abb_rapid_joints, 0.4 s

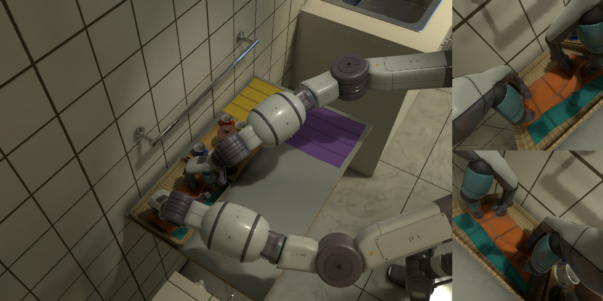R joints 104 -6 -95 48 -131 61 -113, 917 232 27, -1 0 -100, 100 0 -1, 32, tips 22 32 154, 30 83 155, 6 84 154. L joints 82 32 -33 50 62 -61 -29, 971 386 28, 2 -1 -100, -89 45 -2, 31, tips 21 -32 153, 30 -84 154, 6 -84 154. Torso joints 443. Base. Camera 507 987 1278, 24 -58 -78, -94 -35 -2
T_ROB_R: MoveAbsJ [104.2,-6.1,-94.9,48.2,-130.8,61.2,-112.9], vmax, fine, tool0;
T_ROB_R: g_MoveTo 31.6;
T_ROB_R: Set_thumb [21.6,31.8,153.8];
T_ROB_R: Set_index [29.7,83.5,154.6];
T_ROB_R: Set_middle [5.8,84.2,154.3];
T_ROB_L: MoveAbsJ [82.1,31.6,-33.2,50.4,62.0,-61.4,-29.0], vmax, fine, tool0;
T_ROB_L: g_MoveTo 31.4;
T_ROB_L: Set_thumb [21.3,-32.2,153.1];
T_ROB_L: Set_index [29.7,-84.1,154.2];
T_ROB_L: Set_middle [6.2,-83.9,154.1];
Set_torso [443.0];
Set_base [0.0,0.0,0.0];

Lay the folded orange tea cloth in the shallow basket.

T_ROB_R: MoveAbsJ [104.0,-6.6,-94.8,46.9,-130.6,60.7,-113.6], vmax, fine, tool0;
T_ROB_R: g_MoveTo 41.0;
T_ROB_R: Set_thumb [21.3,27.2,152.8];
T_ROB_R: Set_index [29.7,88.2,154.5];
T_ROB_R: Set_middle [5.8,89.2,154.2];
T_ROB_L: MoveAbsJ [82.4,31.1,-33.2,49.5,62.0,-61.1,-29.4], vmax, fine, tool0;
T_ROB_L: g_MoveTo 41.7;
T_ROB_L: Set_thumb [21.7,-24.5,153.0];
T_ROB_L: Set_index [29.8,-88.0,154.2];
T_ROB_L: Set_middle [6.2,-86.9,154.0];
Set_base [0.0,-0.1,0.0];
